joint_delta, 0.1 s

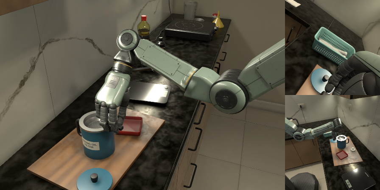R joints 35 34 74 41 -107 -83, 613 -214 150, 1 3 -100, 48 87 4, 20, tips 20 36 149, 30 76 150, 8 74 150, -13 48 79. Torso joints 772. Camera 546 482 680, -2 -86 -52, -100 2 0

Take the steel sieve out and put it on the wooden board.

R500499497499504497492t500504500i500495500m500494500r500500500
